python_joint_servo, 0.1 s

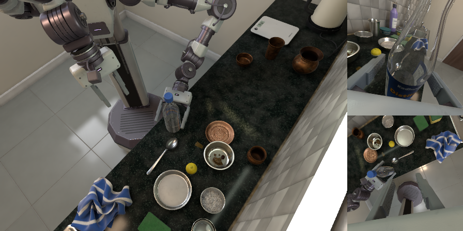R joints 130 -10 -107 81 -59 28 156, 508 165 323, 23 20 -95, 56 -83 -4, 52. L joints 14 78 -70 121 34 -9 -125, 483 300 91, 88 -39 -26, -40 -91 0, 98. Torso joints 748. Camera 862 339 791, -50 -2 -86, 8 99 -8
right.servo_j([2.273, -0.181, -1.871, 1.405, -1.027, 0.489, 2.720])
right.gripper.move(0.052)
left.servo_j([0.250, 1.367, -1.218, 2.116, 0.600, -0.161, -2.183])
left.gripper.move(0.098)
torso.move(0.748)

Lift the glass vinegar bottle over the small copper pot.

left.servo_j([0.251, 1.367, -1.217, 2.114, 0.597, -0.161, -2.179])
left.gripper.move(0.058)
